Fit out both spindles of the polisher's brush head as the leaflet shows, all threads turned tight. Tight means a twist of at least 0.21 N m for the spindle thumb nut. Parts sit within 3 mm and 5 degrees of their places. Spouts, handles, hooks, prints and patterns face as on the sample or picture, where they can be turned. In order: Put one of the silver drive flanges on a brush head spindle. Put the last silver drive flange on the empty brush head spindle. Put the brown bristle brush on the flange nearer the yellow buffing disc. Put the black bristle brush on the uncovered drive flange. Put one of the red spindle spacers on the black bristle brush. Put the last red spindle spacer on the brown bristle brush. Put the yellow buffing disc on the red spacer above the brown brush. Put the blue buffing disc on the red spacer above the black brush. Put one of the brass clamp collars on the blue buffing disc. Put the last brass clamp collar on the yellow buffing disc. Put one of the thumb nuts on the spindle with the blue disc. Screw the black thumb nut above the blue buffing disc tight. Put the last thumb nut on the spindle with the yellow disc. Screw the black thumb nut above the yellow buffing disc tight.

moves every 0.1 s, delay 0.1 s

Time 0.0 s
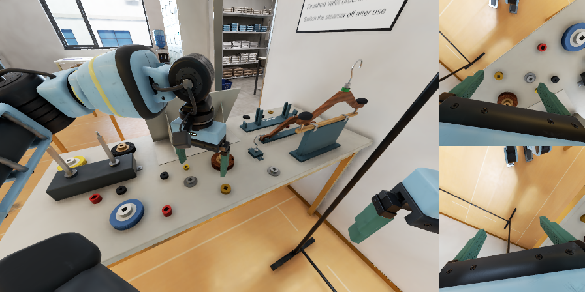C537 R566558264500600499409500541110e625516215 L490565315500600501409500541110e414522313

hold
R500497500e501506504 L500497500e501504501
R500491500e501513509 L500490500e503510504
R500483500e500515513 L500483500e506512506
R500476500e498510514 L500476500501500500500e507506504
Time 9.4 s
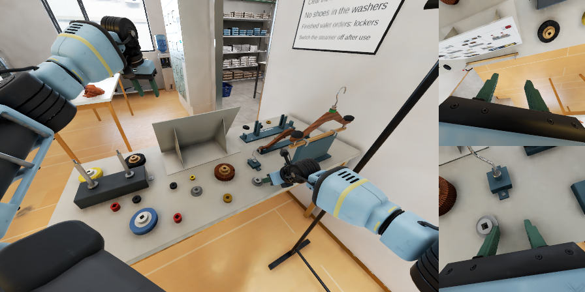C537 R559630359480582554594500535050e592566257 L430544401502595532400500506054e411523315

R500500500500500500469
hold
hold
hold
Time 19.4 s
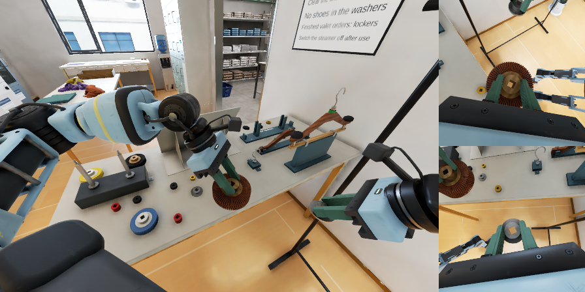C537 R559575292467582546582500558031e632538213 L511570303553582478461501408034e405537315

L501490484
L500495493500501500500
L500498497500501500500
hold
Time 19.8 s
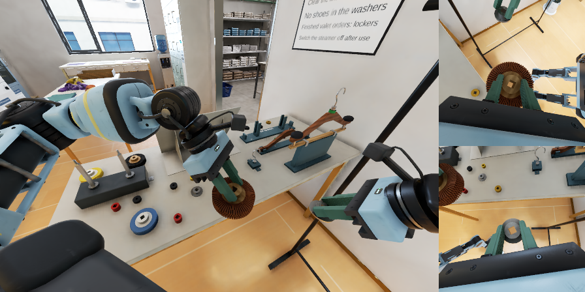C537 R559575292467582546582500558031e632537213 L511566297552582476458500409034e407535315

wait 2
B499501499
B497502498
B493505495
B489508492
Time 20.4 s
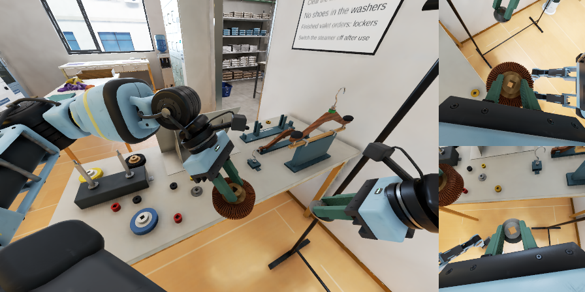C537 R559575292467582546582500558031e632537213 L511566297552582476458500409034e407534315

B485511490
B481514488
B477517485
B474519482
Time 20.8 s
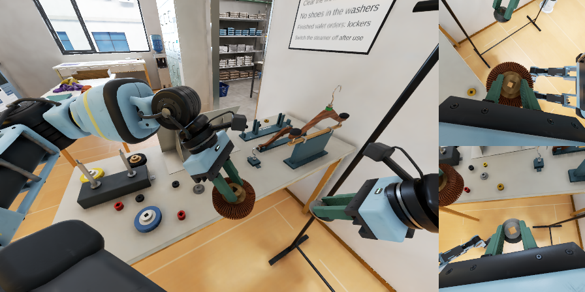C537 R559575292467582546582501558031e632537213 L511566297552582476458500409034e407535315

B471521479
B468524477
B465526476
B462529474
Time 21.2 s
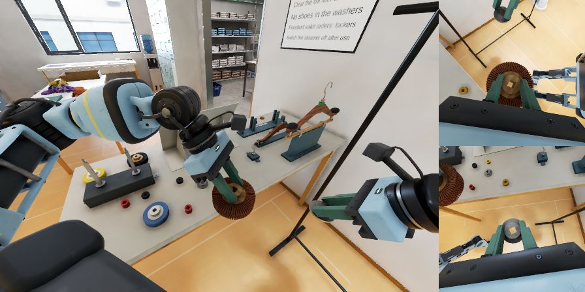C537 R559575292467582546582501558031e632537213 L511566297552582476458500409034e406535315

B459531472
B456533470
B454534468
B453536466
